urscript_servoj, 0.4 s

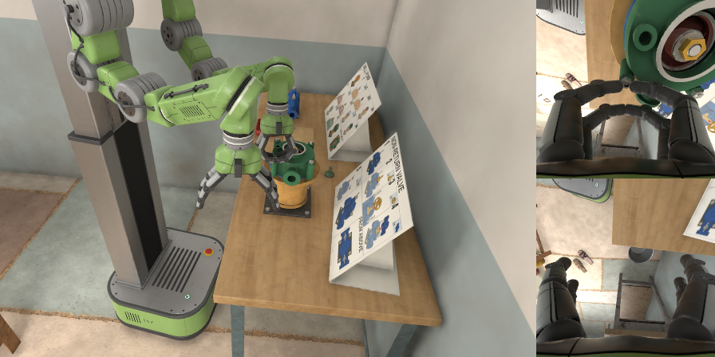R joints 24 -22 92 46 112 157 72, 445 -361 307, 0 -1 -100, 96 28 0, 126, tips 18 -82 142, 18 82 142, -18 82 142, -18 -82 142. L joints -31 0 44 71 137 134 3, 471 -69 217, 6 -17 -98, 94 33 1, 8, tips 19 12 130, 18 -11 130, -18 -6 130, -18 6 130. Torso joints 831. Base. Camera 619 -922 836, -15 77 -62, 97 23 5
servoj([0.4142, -0.3851, 1.6042, 0.8100, 1.9525, 2.7337, 1.2646]) # right
rq_move(0) # right
set_thumb([0.018, -0.082, 0.142]) # right
set_index([0.018, 0.082, 0.142]) # right
set_middle([-0.018, 0.082, 0.142]) # right
set_ring([-0.018, -0.082, 0.142]) # right
servoj([-0.5413, -0.0079, 0.7721, 1.2314, 2.3842, 2.3456, 0.0447]) # left
rq_move(240) # left
set_thumb([0.019, 0.012, 0.130]) # left
set_index([0.018, -0.011, 0.130]) # left
set_middle([-0.018, -0.006, 0.130]) # left
set_ring([-0.018, 0.006, 0.130]) # left
set_torso([0.831])
set_base([0.000, 0.000, 0.0000])

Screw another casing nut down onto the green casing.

servoj([0.4133, -0.3858, 1.6051, 0.8102, 1.9518, 2.7341, 1.2649]) # right
set_thumb([0.018, -0.083, 0.141]) # right
servoj([-0.5215, -0.0154, 0.9391, 0.9904, 2.3697, 2.4556, -0.9232]) # left
rq_move(255) # left
set_thumb([0.019, 0.009, 0.128]) # left
set_index([0.018, -0.008, 0.128]) # left
set_middle([-0.018, -0.003, 0.128]) # left
set_ring([-0.018, 0.003, 0.128]) # left
